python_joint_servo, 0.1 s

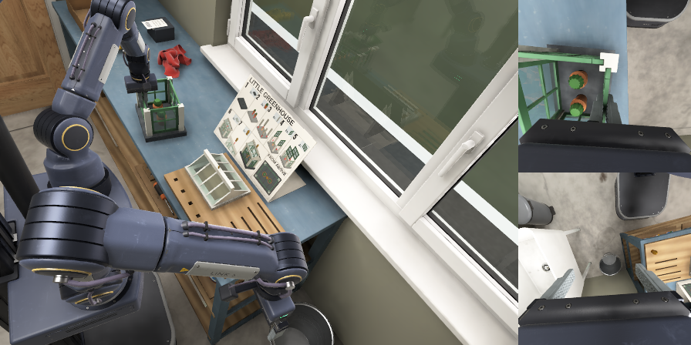R joints 2 4 -20 104 -19 66 -15, 361 -391 1106, 0 0 -100, 0 100 0, 110. L joints 26 38 -38 94 18 39 21, 327 558 891, 0 0 -100, -100 4 0, 5. Torso joints 588. Base. Camera 141 -576 1845, 38 53 -76, 90 -42 16
right.servo_j([0.031, 0.071, -0.350, 1.807, -0.330, 1.156, -0.261])
right.gripper.move(0.110)
left.servo_j([0.456, 0.663, -0.664, 1.635, 0.307, 0.677, 0.368])
left.gripper.move(0.005)
torso.move(0.588)
base.move(0.000, 0.000, 0.000)

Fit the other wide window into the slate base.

left.gripper.move(0.022)
